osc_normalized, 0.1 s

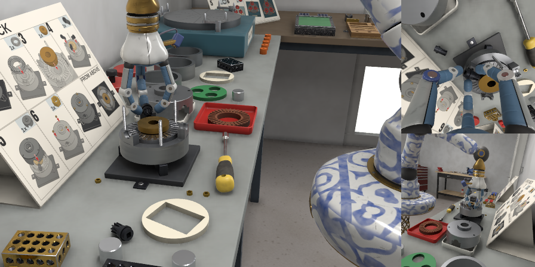R 564 -46 101, 0 1 -100, -53 85 0, 27, tips 0 -20 146, 21 12 146, -18 10 146. Base. Camera 264 733 426, 21 -88 -42, -97 -24 0

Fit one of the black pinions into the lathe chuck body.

[-0.003, 0.000, -0.001, 0.000, 0.000, 0.000, 0.59, 0.000, 0.000, 0.000, -0.011, -0.008, 0.003, 0.000, 0.000, 0.000, 0.000, 0.000, 0.000]
